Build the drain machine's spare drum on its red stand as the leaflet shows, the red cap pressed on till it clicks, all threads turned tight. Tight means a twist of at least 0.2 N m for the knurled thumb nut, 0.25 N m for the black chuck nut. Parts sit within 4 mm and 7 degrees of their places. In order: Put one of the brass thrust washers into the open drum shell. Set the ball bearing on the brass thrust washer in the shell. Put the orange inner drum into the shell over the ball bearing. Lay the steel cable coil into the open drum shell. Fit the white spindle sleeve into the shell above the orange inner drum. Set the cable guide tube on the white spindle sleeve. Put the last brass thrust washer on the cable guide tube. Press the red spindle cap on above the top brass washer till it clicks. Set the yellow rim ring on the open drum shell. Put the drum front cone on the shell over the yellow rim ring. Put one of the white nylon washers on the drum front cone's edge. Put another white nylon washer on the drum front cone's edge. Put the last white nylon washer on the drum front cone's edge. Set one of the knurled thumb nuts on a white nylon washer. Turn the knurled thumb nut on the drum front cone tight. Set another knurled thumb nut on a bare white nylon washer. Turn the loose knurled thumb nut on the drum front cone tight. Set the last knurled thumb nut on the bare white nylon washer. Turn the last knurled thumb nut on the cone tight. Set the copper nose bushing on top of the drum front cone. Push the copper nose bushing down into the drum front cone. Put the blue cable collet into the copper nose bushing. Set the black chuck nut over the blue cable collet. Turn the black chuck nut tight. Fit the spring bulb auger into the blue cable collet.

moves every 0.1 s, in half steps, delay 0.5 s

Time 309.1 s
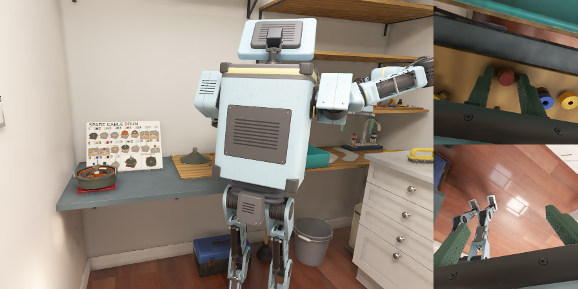C515 R670563568500600501590500456110e689493495 L572636669500600500531500405036e507562634

hold
hold
L498482499
L493464496
L473448487
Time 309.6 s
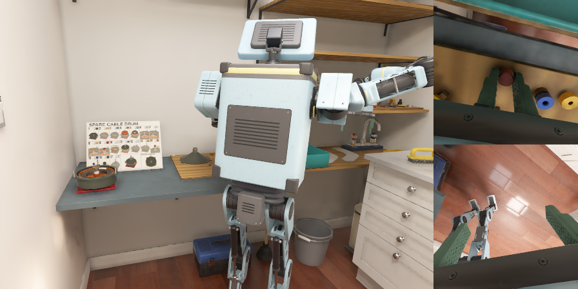C515 R670563568500600501590500456110e689493495 L572636669500600500531500405021e507562634

L450444473e427474514
L426448464
L411460456
L404470454
L400478453
